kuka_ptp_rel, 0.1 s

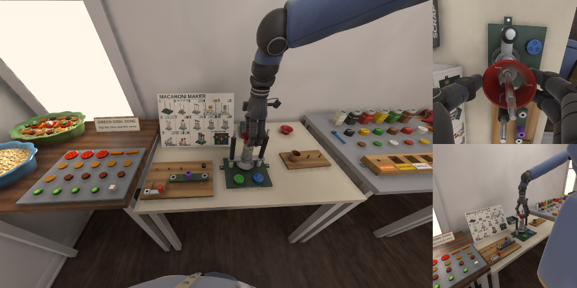R joints 136 24 -124 121 -58 29 -8, 627 -68 205, 1 1 -100, -98 -19 -1, 64, tips 0 -44 177, 15 43 178, -15 43 178. Torso joints 544. Head 8 42. Camera 139 7 586, 73 11 -67, 14 -99 0

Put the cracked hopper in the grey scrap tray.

PTP_REL {A1 1.67, A2 0.12, A3 0.60, A4 -0.85, A5 -0.93, A6 2.37, A7 -0.78}
GRIP(49.8)
